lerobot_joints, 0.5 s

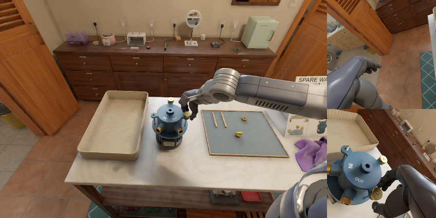R joints 60 99 -94 110 71 -56 47, 487 -195 203, 0 -2 -100, 98 20 -1, 32, tips 15 24 125, 22 71 125, 6 70 125, -10 40 66, -22 39 59. L joints 95 86 -58 113 76 -91 32, 378 439 309, 0 1 -100, -94 -35 -1, 96, tips 15 12 123, 21 -106 124, 4 -106 125, -13 -107 122, -28 -104 102. Torso joints 631. Base. Head -12 45. Camera 99 -7 640, 70 -15 -70, -21 -98 0
{"right_j1.pos": 60.0, "right_j2.pos": 98.8, "right_j3.pos": -93.7, "right_j4.pos": 110.4, "right_j5.pos": 70.6, "right_j6.pos": -56.5, "right_j7.pos": 47.2, "right_grip.pos": 33, "right_thumb_x.pos": 15.2, "right_thumb_y.pos": 23.9, "right_thumb_z.pos": 124.6, "right_index_x.pos": 21.8, "right_index_y.pos": 70.6, "right_index_z.pos": 125.2, "right_middle_x.pos": 6.3, "right_middle_y.pos": 70.3, "right_middle_z.pos": 125.0, "right_ring_x.pos": -9.9, "right_ring_y.pos": 40.0, "right_ring_z.pos": 65.8, "right_little_x.pos": -21.6, "right_little_y.pos": 39.5, "right_little_z.pos": 59.0, "left_j1.pos": 95.2, "left_j2.pos": 86.0, "left_j3.pos": -58.1, "left_j4.pos": 112.6, "left_j5.pos": 76.5, "left_j6.pos": -90.7, "left_j7.pos": 32.3, "left_grip.pos": 100, "left_thumb_x.pos": 15.0, "left_thumb_y.pos": 12.0, "left_thumb_z.pos": 123.1, "left_index_x.pos": 21.1, "left_index_y.pos": -105.7, "left_index_z.pos": 124.2, "left_middle_x.pos": 4.0, "left_middle_y.pos": -106.2, "left_middle_z.pos": 125.3, "left_ring_x.pos": -12.5, "left_ring_y.pos": -106.9, "left_ring_z.pos": 121.5, "left_little_x.pos": -28.1, "left_little_y.pos": -104.4, "left_little_z.pos": 102.2, "t1.pos": 630.8, "forward.pos": 0.0, "left.pos": 0.0, "turn_left.pos": 0.0, "pan.pos": -11.9, "tilt.pos": 45.1}

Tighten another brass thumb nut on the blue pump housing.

{"right_j1.pos": 61.1, "right_j2.pos": 89.8, "right_j3.pos": -87.4, "right_j4.pos": 95.3, "right_j5.pos": 106.1, "right_j6.pos": -59.1, "right_j7.pos": -26.9, "right_grip.pos": 33, "right_thumb_x.pos": 15.8, "right_thumb_y.pos": 23.8, "right_thumb_z.pos": 124.6, "right_index_x.pos": 24.6, "right_index_y.pos": 70.9, "right_index_z.pos": 125.5, "right_middle_x.pos": 6.3, "right_middle_y.pos": 70.4, "right_middle_z.pos": 125.0, "right_ring_x.pos": -10.0, "right_ring_y.pos": 40.2, "right_ring_z.pos": 65.5, "right_little_x.pos": -21.4, "right_little_y.pos": 39.7, "right_little_z.pos": 58.6, "left_j1.pos": 95.5, "left_j2.pos": 85.9, "left_j3.pos": -57.8, "left_j4.pos": 112.4, "left_j5.pos": 76.6, "left_j6.pos": -90.9, "left_j7.pos": 31.9, "left_grip.pos": 100, "left_thumb_x.pos": 15.0, "left_thumb_y.pos": 12.0, "left_thumb_z.pos": 123.1, "left_index_x.pos": 21.1, "left_index_y.pos": -105.7, "left_index_z.pos": 124.2, "left_middle_x.pos": 4.0, "left_middle_y.pos": -106.2, "left_middle_z.pos": 125.3, "left_ring_x.pos": -12.5, "left_ring_y.pos": -106.9, "left_ring_z.pos": 121.5, "left_little_x.pos": -28.1, "left_little_y.pos": -104.4, "left_little_z.pos": 102.2, "t1.pos": 629.7, "forward.pos": 0.2, "left.pos": 0.1, "turn_left.pos": 0.1, "pan.pos": -11.9, "tilt.pos": 45.1}
